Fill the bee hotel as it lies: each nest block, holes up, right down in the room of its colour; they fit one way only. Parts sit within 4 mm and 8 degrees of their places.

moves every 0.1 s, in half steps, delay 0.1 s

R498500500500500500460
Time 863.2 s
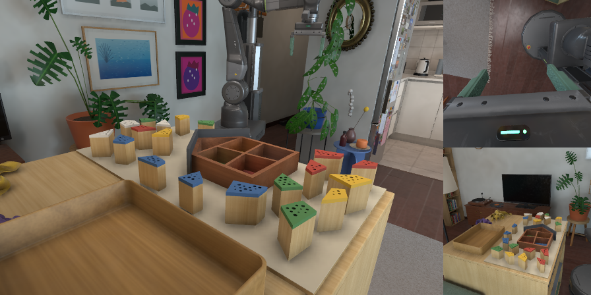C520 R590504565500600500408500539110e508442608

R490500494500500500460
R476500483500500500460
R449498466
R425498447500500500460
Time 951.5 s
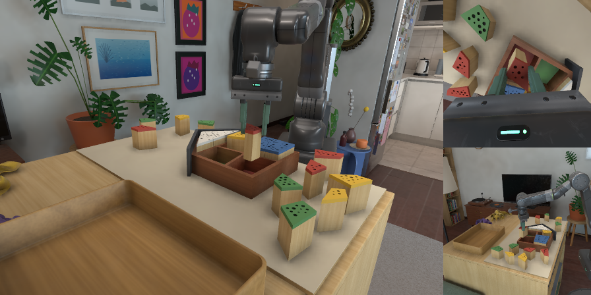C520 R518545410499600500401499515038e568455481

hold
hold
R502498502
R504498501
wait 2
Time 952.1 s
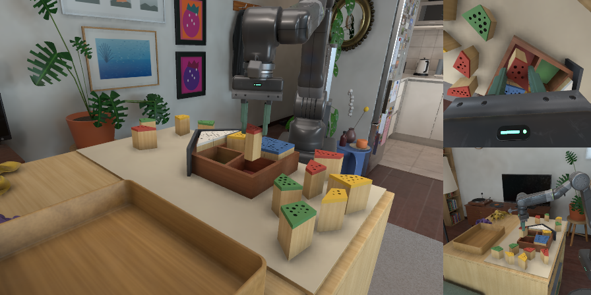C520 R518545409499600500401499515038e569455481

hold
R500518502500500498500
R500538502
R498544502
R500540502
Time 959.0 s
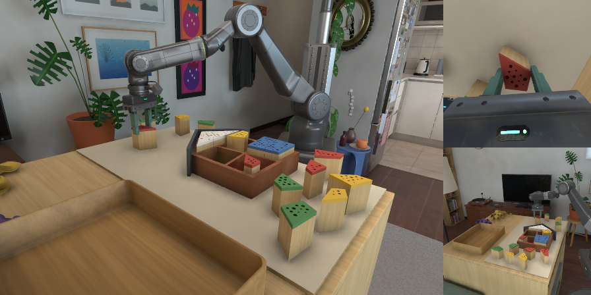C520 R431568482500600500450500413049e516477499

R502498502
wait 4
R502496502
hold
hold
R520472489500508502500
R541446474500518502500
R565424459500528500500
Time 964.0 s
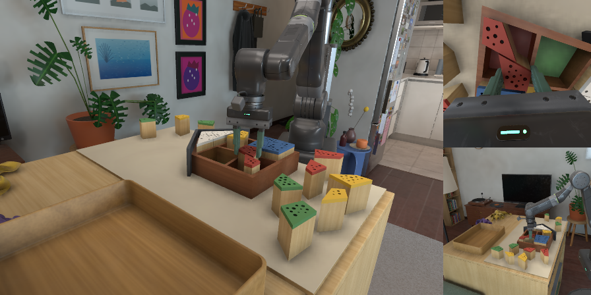C520 R517566425500600499406500535049e566454484

R500500502
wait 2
R500500502500500502510
R500500502500500502505
hold
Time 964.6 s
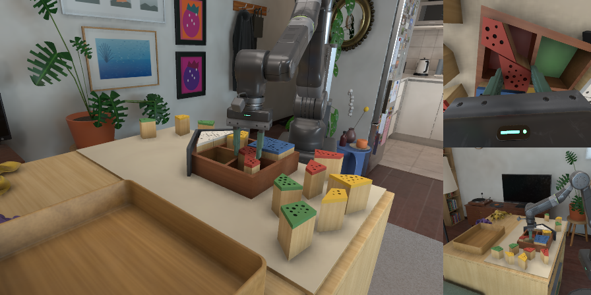C520 R517566425500600500406500535049e566455483

hold
R500500502500500500500
hold
hold
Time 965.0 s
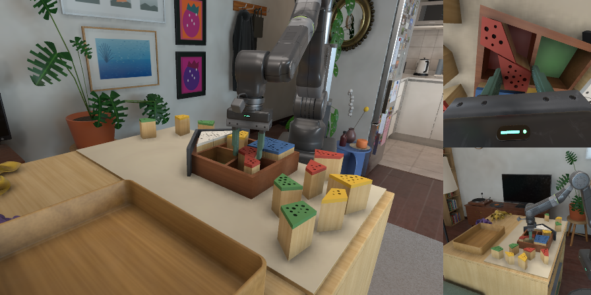C520 R517567425500600500406500535054e566455483

hold
R502478502
R504458501
R517450504
R538454504500500500536
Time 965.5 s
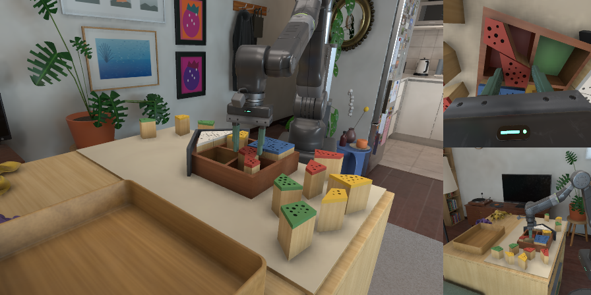C520 R517562425500600500406500535054e567454485

R569472507500498500500
R596490509
R613498510500498500500
R617498509
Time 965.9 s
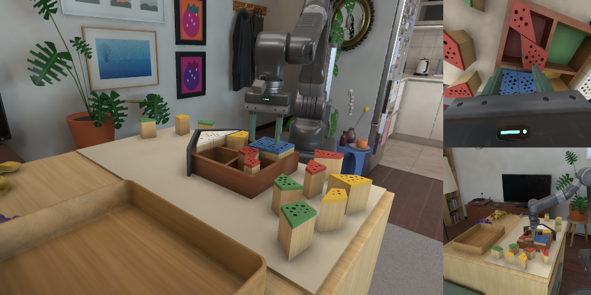C520 R531556427500600500406500534064e575449492

R619498510500498498500
R617500511
R615510509500498500500
R607522509
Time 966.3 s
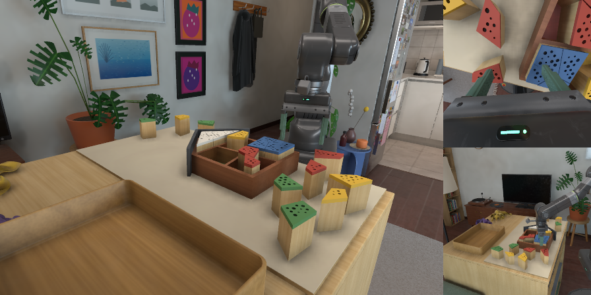C520 R556556429500600500406500533090e585446500

R579528507502498498500
R548526506
R523516501
hold
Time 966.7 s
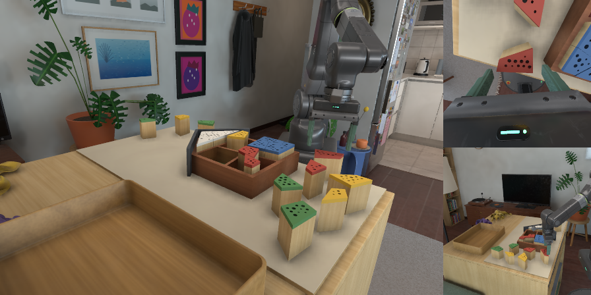C520 R574561430499600500405499532090e590445501

hold
hold
hold
R498512502
R498524500498500500460
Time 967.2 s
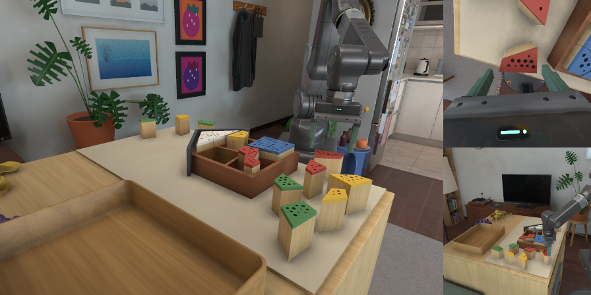C520 R575562430500600500405500532090e591445500

R498518500498500500460
R498504500500500500460
hold
R500498502
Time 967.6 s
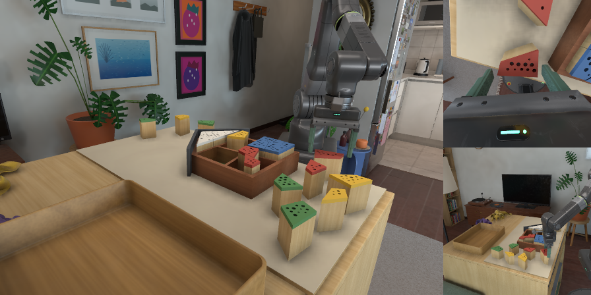C520 R574566430500600500405500532090e590446498

R500500502498500500460
R500500502498500500490
R500500502500500500490
R500500500500500500490
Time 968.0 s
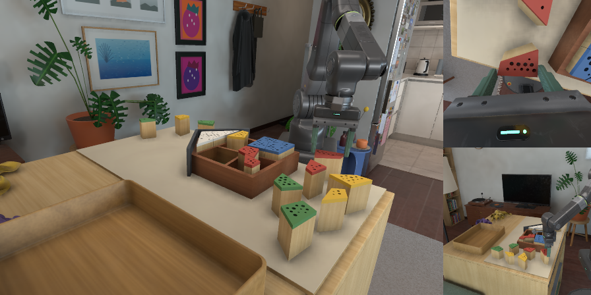C520 R574566430500600499405500532076e590446498

hold
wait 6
R498500500
hold
hold
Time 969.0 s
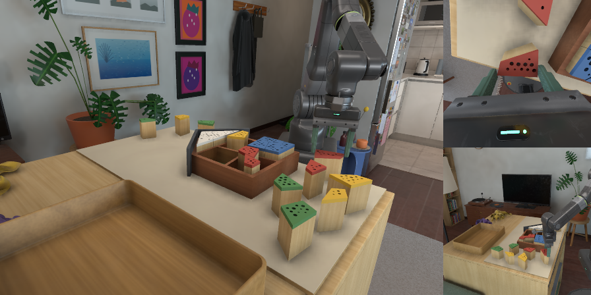C520 R574566430500600500405500532076e590446498

R489480498500510500500
R478454495500524500500
R461426490500542500500
R446408488500560500500
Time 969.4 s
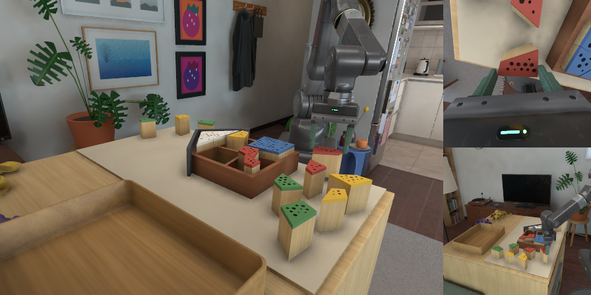C520 R571559429500600500410500544076e589445502

R437406483500570500500
R434418482500572502500
R434446482500574502500
R435476484500574500500
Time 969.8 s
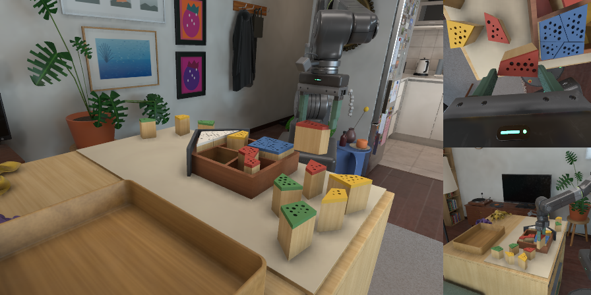C520 R559542425500600500439500579076e587444505

R434494482500574500500
R434498482500574500500
R436498481500574502500
R437500483498574502500
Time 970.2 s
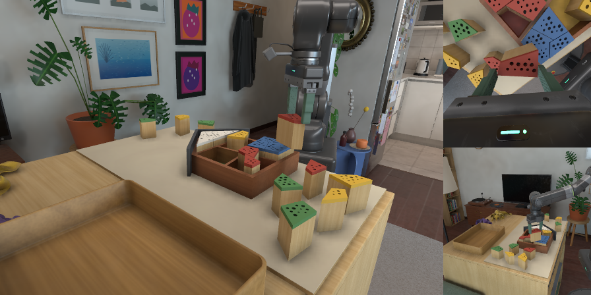C520 R543539421500600500498500600076e581447497

R437508483498572502500
R442514486500566500500
R457516489500550500500
R474514494500532500500
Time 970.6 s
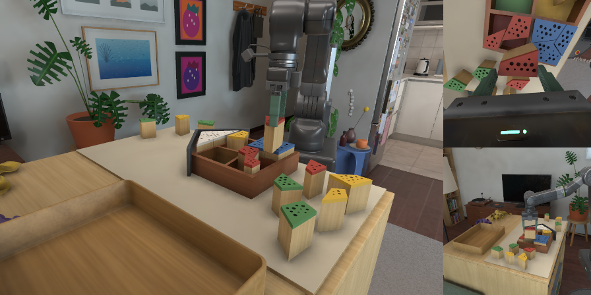C520 R530541417500600501547499588076e575450490

R489508498
R498502500498504502500
hold
hold
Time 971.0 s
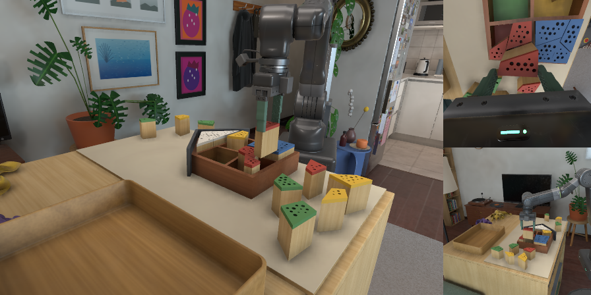C520 R528543416500600500556500583076e574451489

hold
hold
R503502503502500498500
R503506505
R503514503
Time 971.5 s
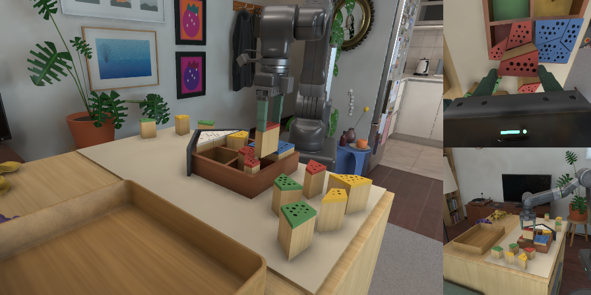C520 R528544416500600501556499583076e574451488

R501520504
R498526502
R496528501
R498526500
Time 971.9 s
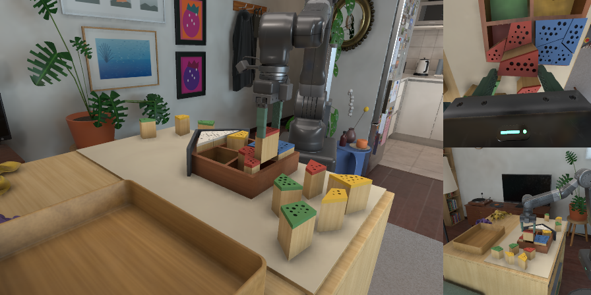C520 R528548416500600501556499583076e574451487

R500524502
R503528503
R503534503
R502534502
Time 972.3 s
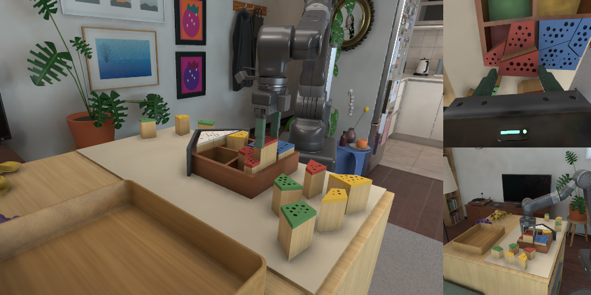C520 R528555416500600501556499583076e572453484

R502530502
R502522502
R502514502
hold
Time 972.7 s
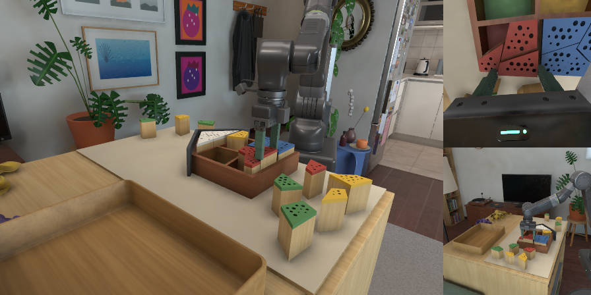C520 R528562416500600501556499583076e571454481

hold
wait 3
R503498503
hold
hold
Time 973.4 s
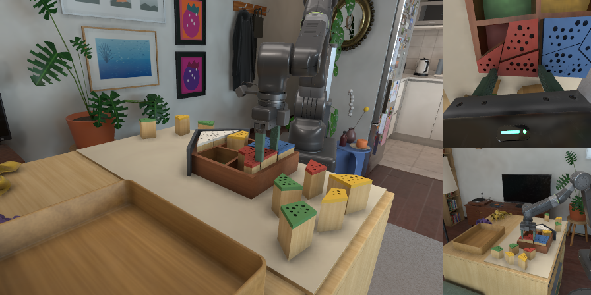C520 R528562416500600500556500583076e572454482

hold
R503498503500498500510
R503498503500498500505
hold
hold
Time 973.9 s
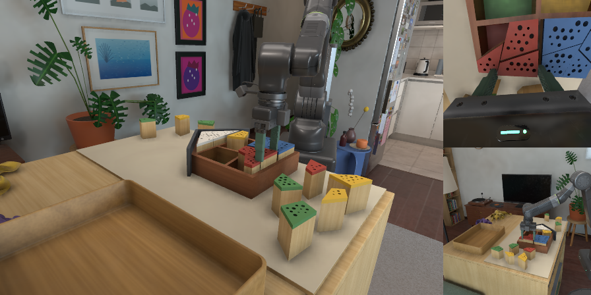C520 R528562416500600500556500583085e572454482

hold
hold
hold
hold
hold
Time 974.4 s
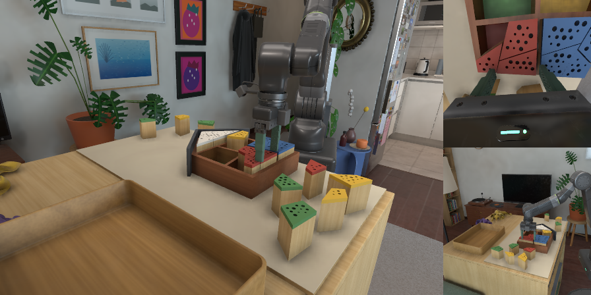C520 R528562416500600500555500583081e572454482

hold
R500488484500490500500
R502476463500478500484
R503474430500458500500
R503474403500440500500
R503484387500430500500
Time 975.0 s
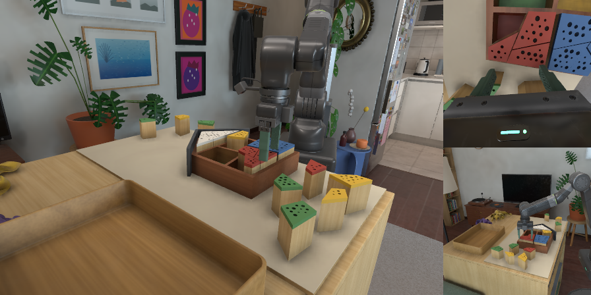C520 R528558405500600500534500594065e571459474

R504494380500428500500
R503500378500428500500
R502502381500426500500
R503510385498428498500
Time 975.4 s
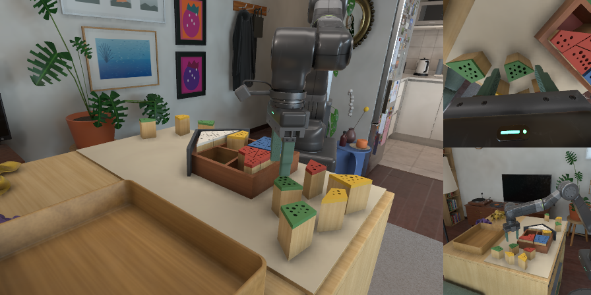C520 R529556382500600501488499599065e570469460

R503520393498434498500
R502526420498450500500
R501526451498470500500
R500514480498486500500
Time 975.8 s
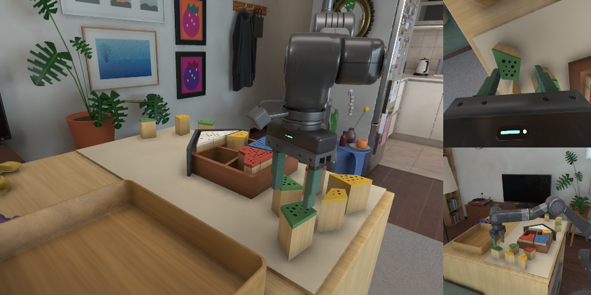C520 R530561359500600501443499582065e568489442

hold
hold
R500498502
R500500502
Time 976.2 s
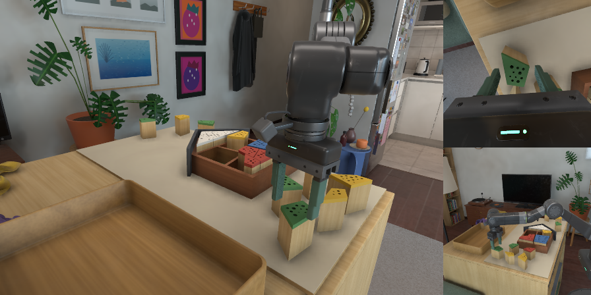C520 R530562356500600501438499578065e568493440

R502516502
R502530502498498498500
R500526502
R499512504
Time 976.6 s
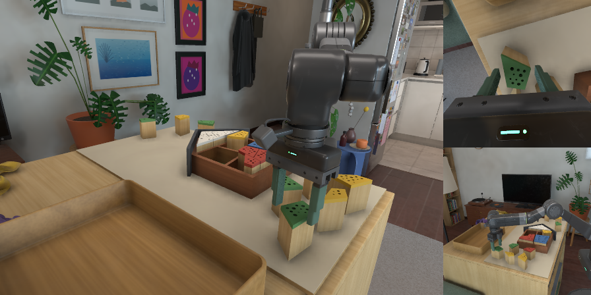C520 R530567356500600500437500578065e568493440

R500504502
hold
R500498502500500500460
R500498502500500500460
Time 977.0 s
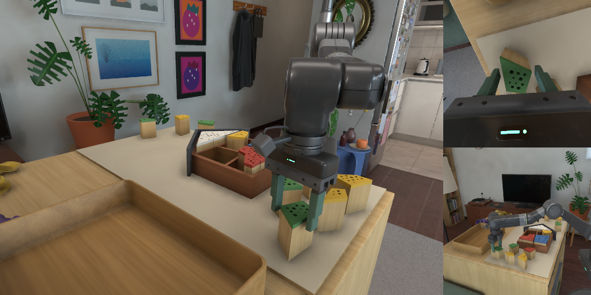C520 R530568356500600500437501578065e568493440

R500498502500500500460
hold
R500498502500500500460
R501498504500500500490
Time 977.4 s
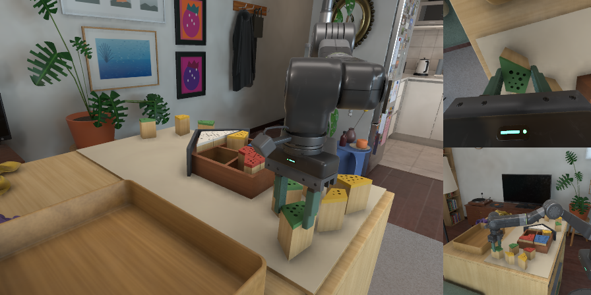C520 R530568356500600500437500578050e568493440

R501498504500500500490
R500498502500500500490
hold
hold
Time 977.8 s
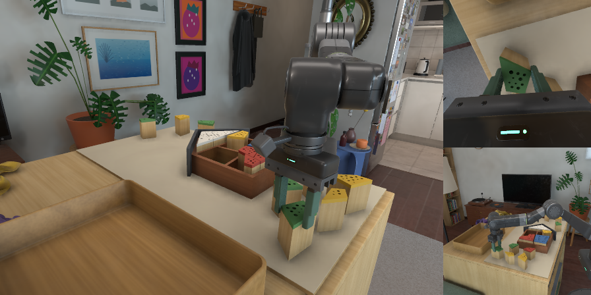C520 R530568356500600500437500578050e568493440

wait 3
R499476504
R498452509500496500500
R489424525498482500500
R478408548500466500500
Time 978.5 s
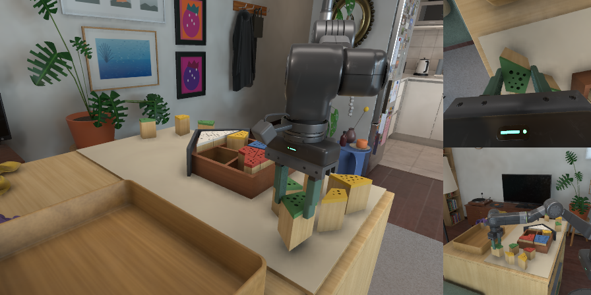C520 R530562357500600500435500576050e568492441

R466402575500448500500
R457414594500432500500
R453444603500424500500
R451476603502422500500
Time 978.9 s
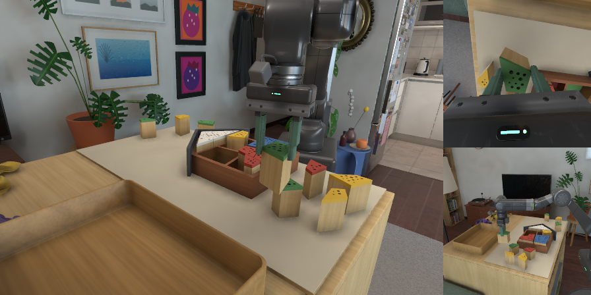C520 R522543374500600499409501542050e566477453

R451494603502422502500
R452496605500422502500
R452496605500422500500
R452498605500422500500
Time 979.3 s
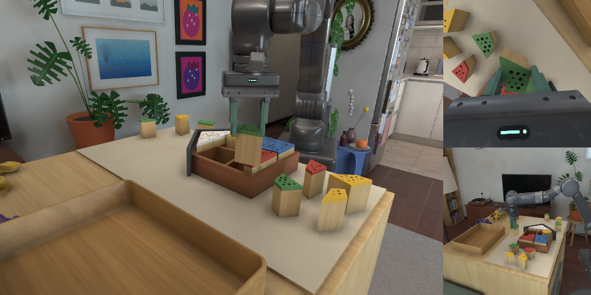C520 R509541399501600500403501477050e563462472

R451498603500420500500
R453498603502422502500
R455504600502424502500
R459512593500430500500
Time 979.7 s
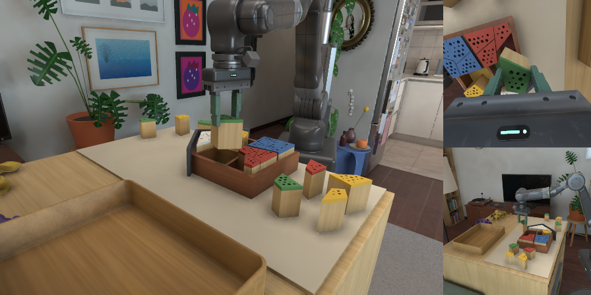C520 R500542418501600500427501432050e561457481

R469516571500448500500
R481516543500466502500
R492508520500482502500
hold
